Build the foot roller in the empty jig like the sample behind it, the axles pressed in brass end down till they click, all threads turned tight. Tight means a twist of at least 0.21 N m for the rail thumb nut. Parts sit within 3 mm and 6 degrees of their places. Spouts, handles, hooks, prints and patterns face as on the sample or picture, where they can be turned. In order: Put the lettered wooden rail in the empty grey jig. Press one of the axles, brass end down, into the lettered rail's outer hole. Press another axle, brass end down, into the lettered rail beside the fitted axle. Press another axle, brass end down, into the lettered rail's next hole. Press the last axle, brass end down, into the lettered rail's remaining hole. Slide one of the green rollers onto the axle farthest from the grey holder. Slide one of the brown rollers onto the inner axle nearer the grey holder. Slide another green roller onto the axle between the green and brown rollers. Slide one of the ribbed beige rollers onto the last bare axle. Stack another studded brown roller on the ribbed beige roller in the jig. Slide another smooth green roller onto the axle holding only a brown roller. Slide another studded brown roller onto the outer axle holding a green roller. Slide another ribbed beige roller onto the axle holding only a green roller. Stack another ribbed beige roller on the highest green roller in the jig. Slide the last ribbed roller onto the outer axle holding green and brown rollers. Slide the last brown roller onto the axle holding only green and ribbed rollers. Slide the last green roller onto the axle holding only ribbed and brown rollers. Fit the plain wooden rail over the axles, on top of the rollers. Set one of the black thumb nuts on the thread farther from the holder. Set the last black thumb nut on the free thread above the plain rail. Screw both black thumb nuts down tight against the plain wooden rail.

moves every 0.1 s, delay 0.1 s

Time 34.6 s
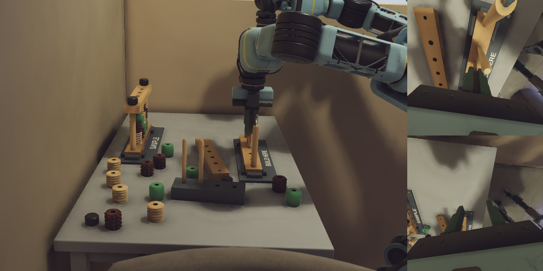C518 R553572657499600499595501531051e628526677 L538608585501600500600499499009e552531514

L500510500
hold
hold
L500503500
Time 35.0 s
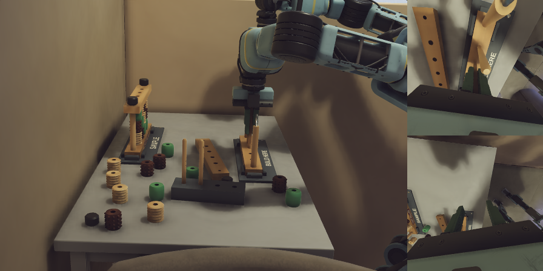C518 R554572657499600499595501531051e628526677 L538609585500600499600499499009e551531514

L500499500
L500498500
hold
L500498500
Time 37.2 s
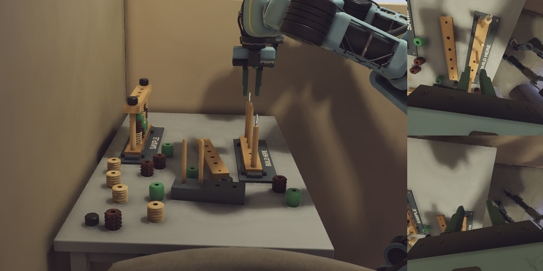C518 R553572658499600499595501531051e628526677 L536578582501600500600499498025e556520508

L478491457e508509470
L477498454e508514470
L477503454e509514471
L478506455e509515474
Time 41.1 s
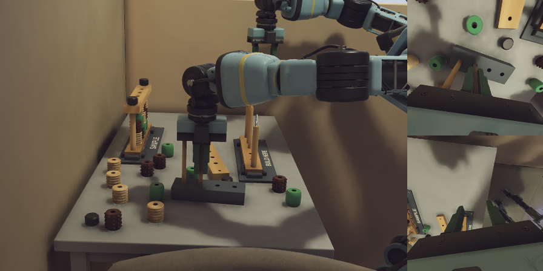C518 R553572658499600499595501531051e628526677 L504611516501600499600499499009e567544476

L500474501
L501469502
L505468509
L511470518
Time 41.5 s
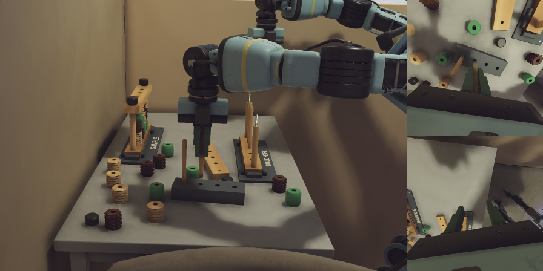C518 R553572658499600499595501531051e628526677 L504599517501600500600499499009e568541476

L517475529
L521481537
L524489541
L525496542e493495510
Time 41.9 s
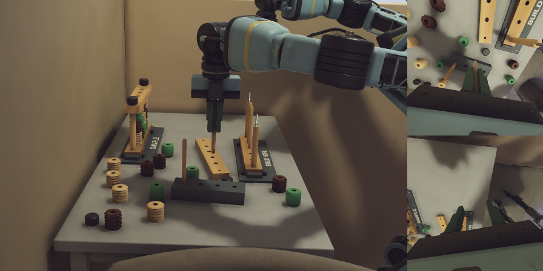C518 R553572658499600499595501531051e628526677 L512589531501600499600499499009e567537478

L526503543
L525508543
L526511543
L525513542
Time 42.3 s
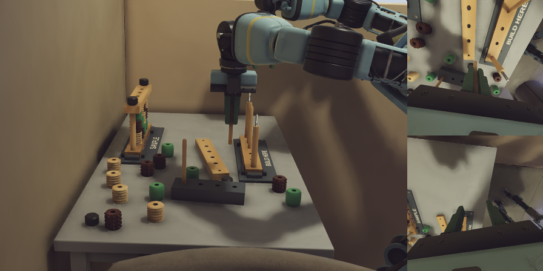C518 R553572657499600499595501531051e628526677 L524591550501600499600499499009e564534484

L524513541
L523512539
L520510533e490497522
L516507526e492499518
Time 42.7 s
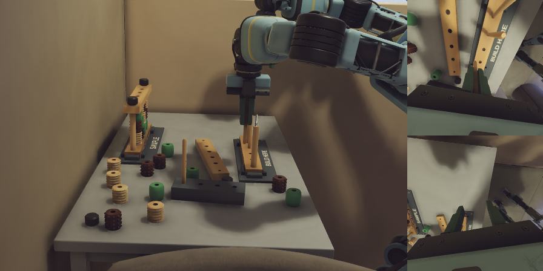C518 R553572658499600499595501531051e628526677 L534596567501600499600499499009e558530494

L510503517
L506501510
L503501505
hold
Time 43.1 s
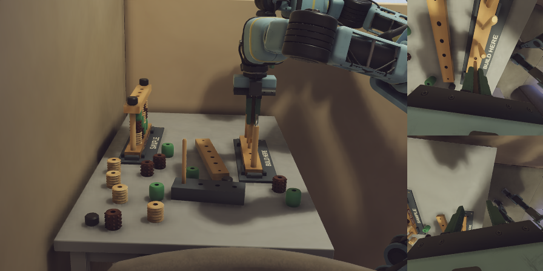C518 R553572658499600499595501531051e628526677 L538598574501600499600499499009e556529501

hold
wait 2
L500507499
L500515499
L500519500
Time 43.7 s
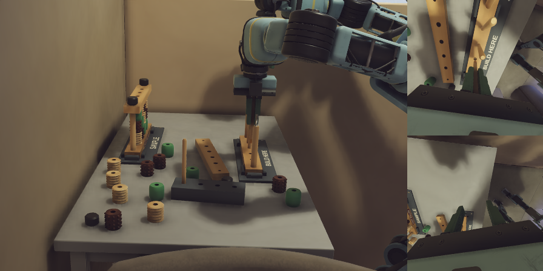C518 R553572658499600499595501531051e628526677 L538599574501600500600499499009e556529501

L500517500
L500514500
L500511500
L500509500
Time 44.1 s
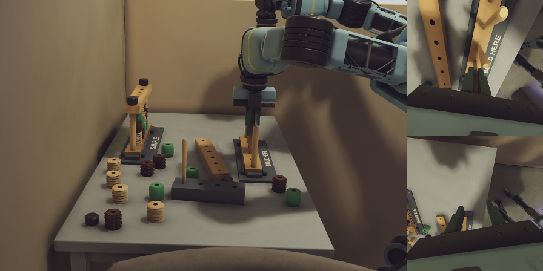C518 R553572658499600499595501531051e628526677 L538606574501600499600499499009e555532502

L500508500
L500507500
L500509500
hold
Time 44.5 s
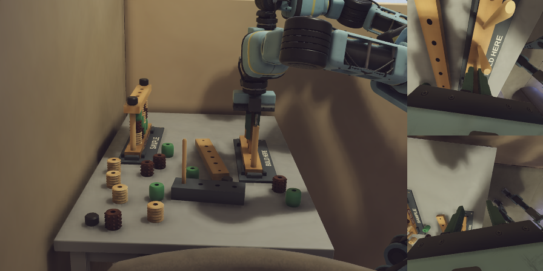C518 R554572657499600499595501531051e628526677 L538608574501600499600499499009e554532502

hold
hold
L499504500
L499500500
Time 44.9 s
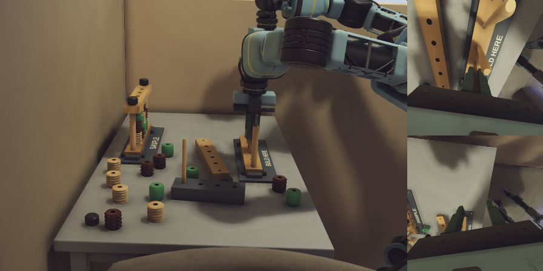C518 R554572657499600499595501531051e628526677 L538609574501600499600499499009e554532503

L500499500
L500499500
hold
hold
L500500500
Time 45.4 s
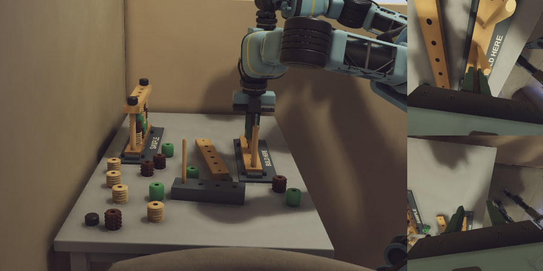C518 R553572658499600499595501531051e628526677 L538609574501600499600499499009e554532502

L500500500500500500513
hold
L500501500
hold
L500499500
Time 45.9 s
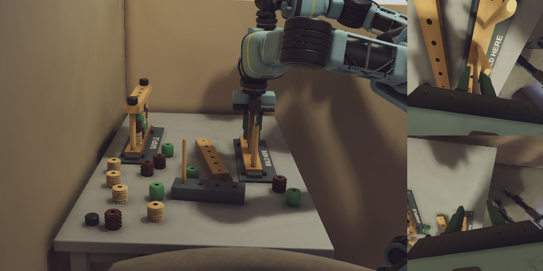C518 R553572658499600499595501531051e628526677 L538609574501600500600499499022e554532502

L500490500
L500480500e503495495
L500466500e504491496
L500456500e506485496
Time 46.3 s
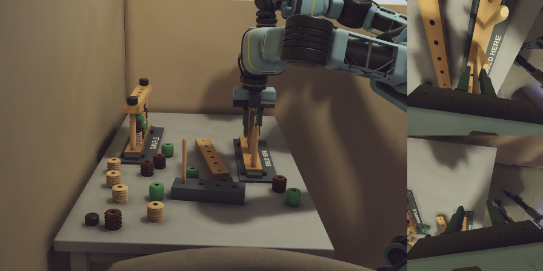C518 R553573658499600499595501531051e628526677 L538604574501600500600499499022e555531502

L499456500e506485497
L499461499e505488498
L493465492
L486469483500500500503
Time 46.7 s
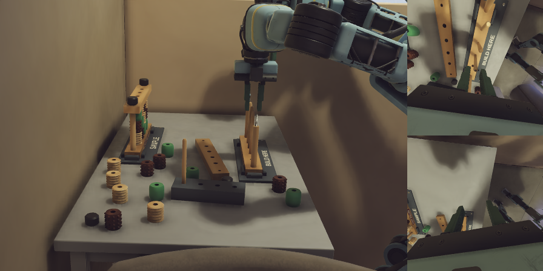C518 R553572658499600499595501531051e628526677 L538586574501600500600499499022e557525500

L478477472500500500500
L472483463
L468492459
L467499458
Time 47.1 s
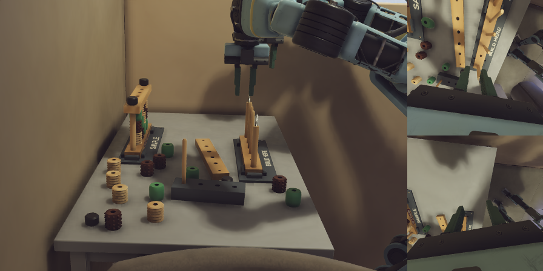C518 R553572658499600499595501531051e628526677 L529575562501600500600499499025e561524493

L467507458e505515483
L468512459
L468516459
L469517460
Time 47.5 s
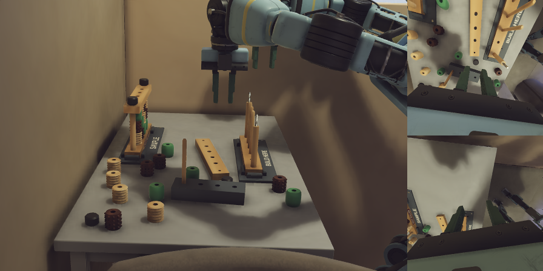C518 R553572658499600499595501531051e628526677 L515577544501600500600499499025e563530486

L469518461
L470517462
L475514467
L480510474
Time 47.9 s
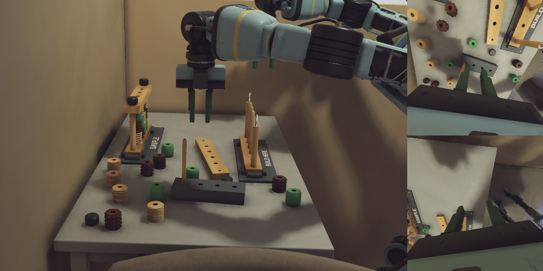C518 R553572658499600499595501531051e628526677 L501585526501600500600499499025e564534484

L486506483
L491503490
hold
L499500499
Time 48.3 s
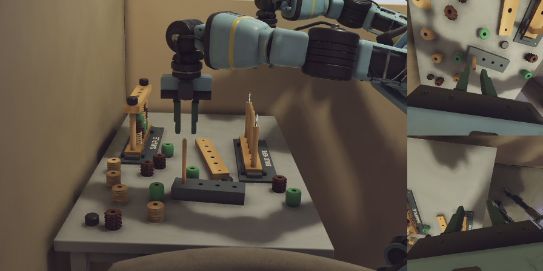C518 R553572658499600499595501531051e628526677 L494588518501600500600499499025e563535485

hold
hold
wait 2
L500508500
L500517500
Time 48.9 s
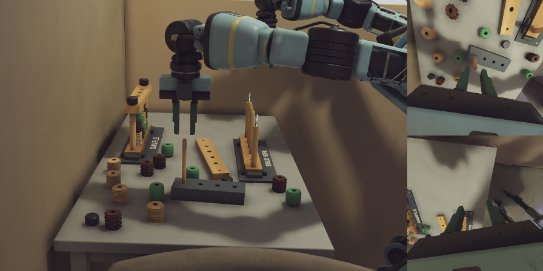C518 R553572658499600499595501531051e628526677 L494588518501600500600499499025e563535485

L500527500
L500533500
L500536500e499515498
L500533500e499513499
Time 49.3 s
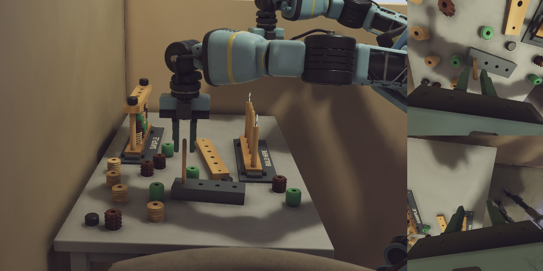C518 R553572658499600499595501531051e628526677 L494601518501600499600499499025e562538484

L501527499
L500518500
L500509500
hold
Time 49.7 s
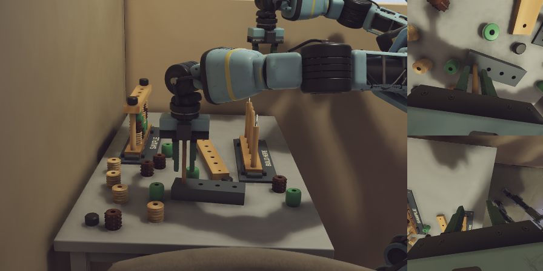C518 R553572658499600499595501531051e628526677 L494611517501600500600499499025e562542484

hold
L500500500500500500475
hold
hold
hold
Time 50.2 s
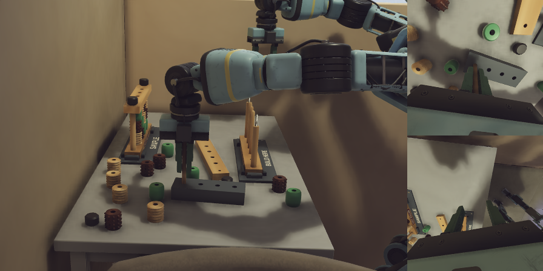C518 R553572658499600499595501531051e628526677 L494611517501600500600499499009e562542484

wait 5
L500501500
hold
hold
L500493500
L500483500
L500474501
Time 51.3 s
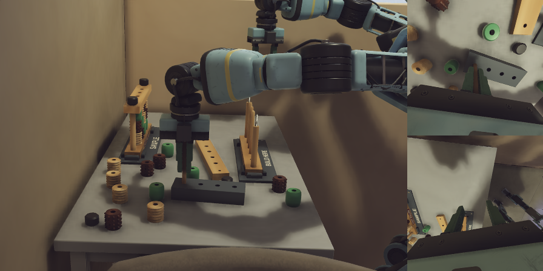C518 R553573658499600499595501531051e628526677 L494610517501600500600499499009e562542484

L502470502
L506468507
L512470514
L518475524
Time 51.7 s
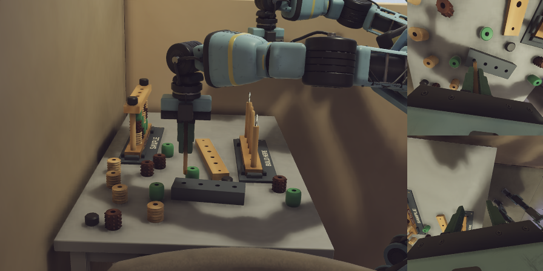C518 R553572658499600499595501531051e628526677 L495598519501600500600499499009e563538484

L523480533
L526488538
L528496540e498497504
L528503541e497499505
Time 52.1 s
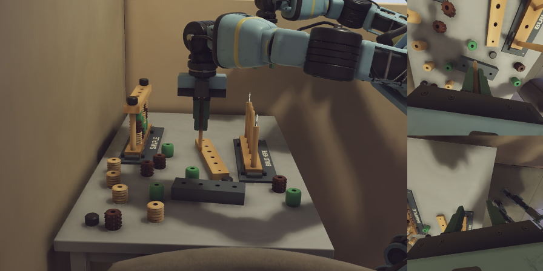C518 R553572658499600499595501531051e628526677 L505589532501600499600499499009e564534484

L528508540e495499508
L530511538
L533513535
L535514530
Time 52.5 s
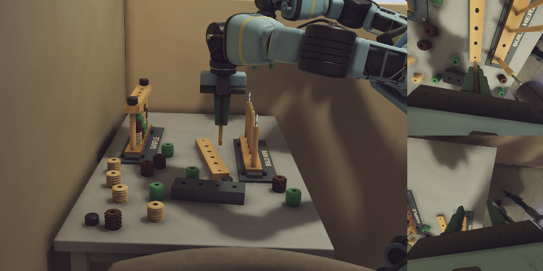C518 R553573658499600499595501531051e628526677 L518592550501600499600499499009e561533487

L536513525
L532509518
L527506512
L518503506
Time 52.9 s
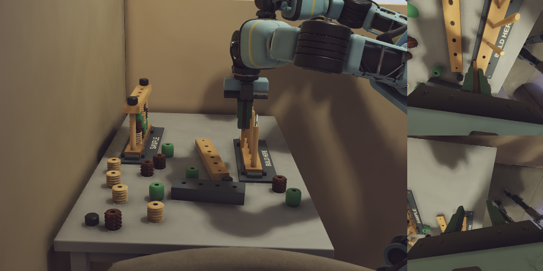C518 R553572658499600499595501531051e628526677 L533597561501600499600499499009e560532490

L510501503
L505500501
hold
hold
